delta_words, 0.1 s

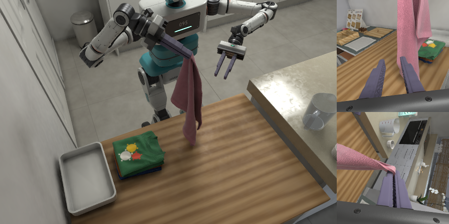R 58 623 769, 85 47 -25, 41 -87 -27, 3. L 226 859 912, -42 31 -85, -89 0 45, 34. Base. Camera 1952, -2 78 63, 100 2 0

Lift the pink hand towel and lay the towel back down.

R left 4 down 9 away 6 ccw 4 close 3 L left 8 down 4 away 4 cw 3 B500500500
